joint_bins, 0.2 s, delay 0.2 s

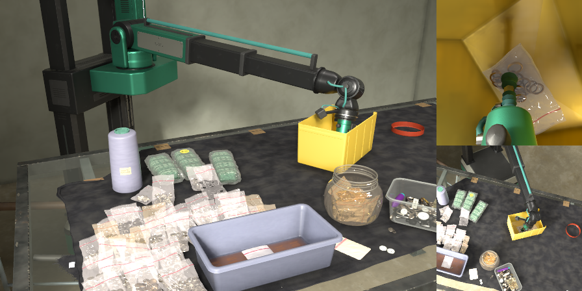R joints 14 84 213 240 -19 -83 -72, 940 -289 26, -5 -32 -95, -86 49 -12, 0. Torso joints 542. Camera 1105 -1575 558, -37 85 -37, 92 39 -2

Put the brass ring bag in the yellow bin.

128 128 128 128 128 128 128 255 128
